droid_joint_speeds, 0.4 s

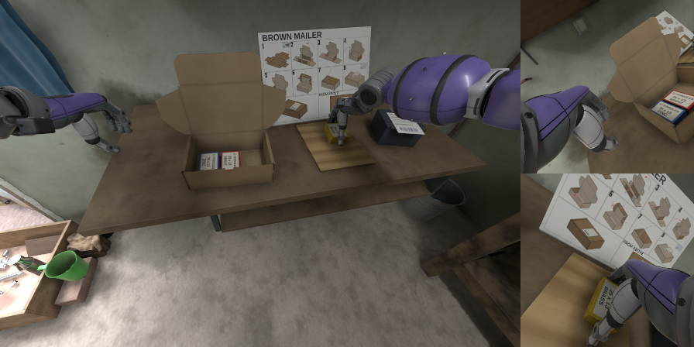R joints 125 50 -115 68 79 -39 37, 675 -374 851, 0 0 -100, 99 -15 0, 96, tips 15 -12 123, 21 106 124, 4 106 126, -13 107 122. L joints 128 69 -95 116 61 -45 44, 574 216 989, 25 -13 -96, -92 27 -27, 36, tips 15 -21 124, 21 -72 125, 4 -72 125, -12 -73 121. Torso joints 369. Base. Camera 182 -15 1247, 66 -13 -74, -19 -98 0

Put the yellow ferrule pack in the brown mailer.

[0.00, 0.00, 0.00, 0.00, 0.00, 0.00, 0.00, 0.26, -0.002, 0.043, 0.004, 0.000, -0.045, 0.004, 0.000, -0.039, 0.000, 0.000, -0.039, 0.000, 0.00, 0.00, 0.00, 0.00, 0.00, 0.00, 0.00, 0.63, 0.000, 0.000, 0.000, 0.000, 0.000, 0.000, 0.000, 0.000, 0.000, 0.000, 0.000, 0.000, 0.000, 0.000, 0.000, 0.000]
